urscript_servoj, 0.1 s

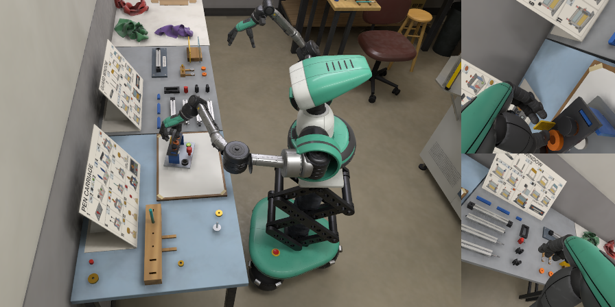R joints 126 93 -71 105 -87 98 -168, 404 -459 329, 0 1 -100, 100 0 0, 96, tips 15 -12 123, 21 106 124, 4 106 125, -13 107 122, -28 104 102. L joints 101 11 -89 71 48 -84 57, 657 22 108, 5 28 -96, -100 -1 -5, 16, tips 15 -32 125, 23 -62 126, 6 -63 125, -10 -40 64, -22 -40 57. Torso joints 198. Base. Camera 331 1164 1286, 3 -68 -73, -99 -12 6
servoj([2.1966, 1.6273, -1.2308, 1.8327, -1.5171, 1.7045, -2.9269]) # right
rq_move(0) # right
set_thumb([0.015, -0.012, 0.123]) # right
set_index([0.021, 0.106, 0.124]) # right
set_middle([0.004, 0.106, 0.125]) # right
set_ring([-0.013, 0.107, 0.122]) # right
set_little([-0.028, 0.104, 0.102]) # right
servoj([1.7666, 0.1995, -1.5485, 1.2467, 0.8407, -1.4722, 0.9933]) # left
rq_move(214) # left
set_thumb([0.015, -0.032, 0.125]) # left
set_index([0.023, -0.062, 0.126]) # left
set_middle([0.006, -0.063, 0.125]) # left
set_ring([-0.010, -0.040, 0.064]) # left
set_little([-0.022, -0.040, 0.057]) # left
set_torso([0.198])
set_base([0.000, 0.000, 0.0000])

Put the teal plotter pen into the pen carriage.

servoj([1.7771, 0.1980, -1.5392, 1.2440, 0.8475, -1.4819, 0.9834]) # left
rq_move(213) # left
set_ring([-0.010, -0.041, 0.065]) # left
set_little([-0.021, -0.040, 0.058]) # left
set_base([0.000, 0.000, 0.0001])
